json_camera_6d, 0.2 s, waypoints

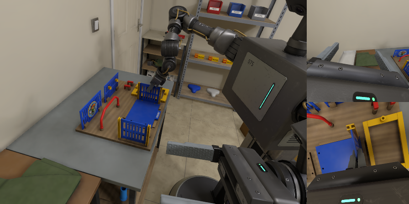R -27 -74 1030, -53 62 58, 24 -54 81, 3. L 26 91 231, -99 -12 11, 13 -23 96, 110. Base. Camera 653, 11 -81 -58
{"right": {"position": [-0.027, -0.074, 1.030], "rotation": [-0.812, -0.567, -0.140, 0.239, -0.543, 0.805], "gripper": 0.003}, "left": {"position": [0.026, 0.091, 0.231], "rotation": [0.093, -0.965, -0.246, 0.135, -0.233, 0.963], "gripper": 0.110}, "base": [0.000, 0.000, 0.000]}

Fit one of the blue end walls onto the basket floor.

{"right": {"position": [-0.027, -0.073, 1.031], "rotation": [-0.812, -0.566, -0.139, 0.240, -0.542, 0.805], "gripper": 0.000}, "left": {"position": [0.026, 0.091, 0.231], "rotation": [0.093, -0.965, -0.246, 0.135, -0.233, 0.963], "gripper": 0.110}, "base": [0.000, 0.000, 0.000]}
